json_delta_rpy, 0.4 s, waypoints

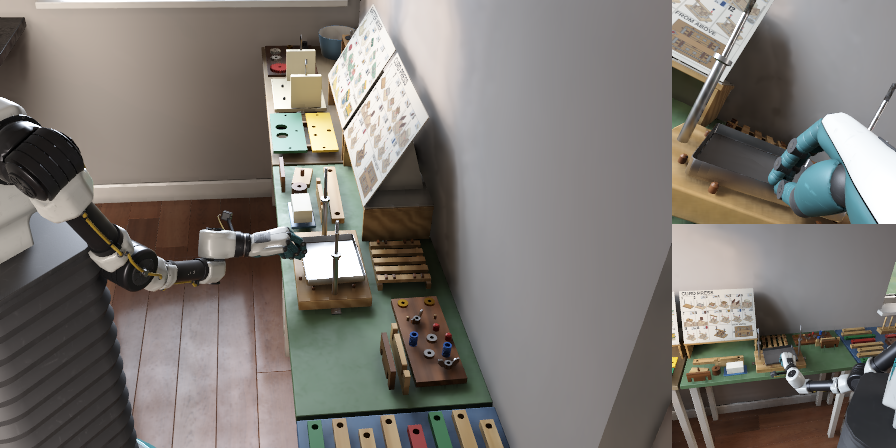R 587 -294 63, 55 -44 -71, 38 -62 69, 0, tips 10 43 123, 21 46 122, 8 51 123, -10 43 56, -22 41 51. Base. Camera -619 -1181 1195, 69 45 -57, 56 -83 3

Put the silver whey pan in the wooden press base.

{"arm": {"position": {"x": -0.4, "y": -0.2, "z": -2.0}, "rotation": {"roll": 1.8, "pitch": -3.1, "yaw": -0.3}, "thumb": {"thumb_x": 7.0, "thumb_y": 19.0, "thumb_z": -8.0}, "index": {"index_x": 0.0, "index_y": -4.0, "index_z": -1.0}, "middle": {"middle_x": -2.8, "middle_y": -7.5, "middle_z": -3.8}, "ring": {"ring_x": -0.1, "ring_y": 0.2, "ring_z": -0.1}, "little": {"little_x": 0.5, "little_y": 0.1, "little_z": 0.3}}}
